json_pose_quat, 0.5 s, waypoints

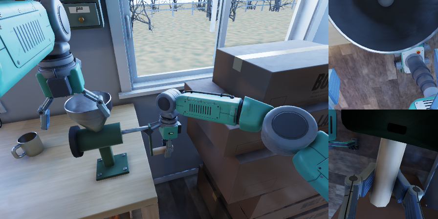R 615 -16 945, -13 11 -99, 99 -5 -13, 15. L 544 230 1211, 0 0 -100, 0 -100 0, 116. Camera 156 132 1456, 80 -25 -54, -31 -95 -3
{"right": {"position": [0.615, -0.016, 0.945], "rotation": [0.085, -0.724, -0.685, 0.008], "gripper": 0.015}, "left": {"position": [0.544, 0.230, 1.211], "rotation": [0.000, 1.000, 0.000, -0.001], "gripper": 0.116}}

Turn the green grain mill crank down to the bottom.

{"right": {"position": [0.615, -0.016, 0.946], "gripper": 0.045}, "left": {"rotation": [0.000, 1.000, 0.000, 0.000]}}
